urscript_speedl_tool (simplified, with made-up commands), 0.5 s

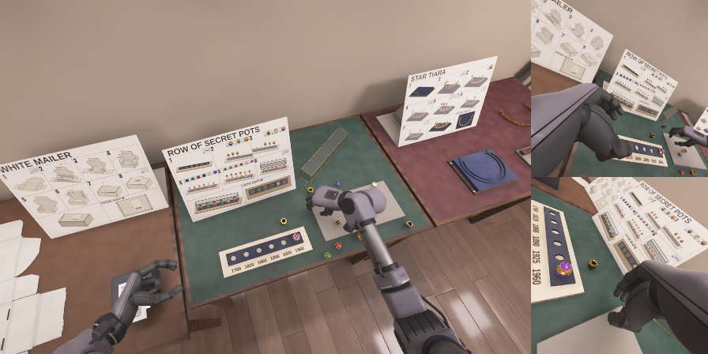R 185 814 330, -5 100 6, -85 -7 52, 28, tips 15 26 125, 22 68 125, 5 68 125, -11 40 66, -27 38 59. L -226 641 82, 83 43 35, 47 -23 -85, 48, tips 15 -16 124, 23 -78 126, 5 -78 125, -11 -40 66, -27 -38 59. Base. Head -17 60. Camera 877, 0 87 50, 100 0 0

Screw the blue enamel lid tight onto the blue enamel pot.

right: speedl(in_tool([-0.221, -0.020, 0.022, 0.11, 0.00, 1.35]), a=5)
right: rq_move(183)
right: set_thumb([0.000, 0.000, 0.000])
right: set_index([0.000, 0.000, 0.000])
right: set_middle([0.000, 0.000, 0.000])
right: set_ring([0.000, 0.000, 0.000])
right: set_little([0.000, 0.000, 0.000])
left: speedl(in_tool([0.000, 0.000, 0.000, 0.00, 0.00, 0.00]), a=5)
left: rq_move(128)
left: set_thumb([0.000, 0.000, 0.000])
left: set_index([0.000, 0.000, 0.000])
left: set_middle([0.000, 0.000, 0.000])
left: set_ring([0.000, 0.000, 0.000])
left: set_little([0.000, 0.000, 0.000])
set_base([0.000, 0.000, 0.000])
set_head([0.00, 0.00])
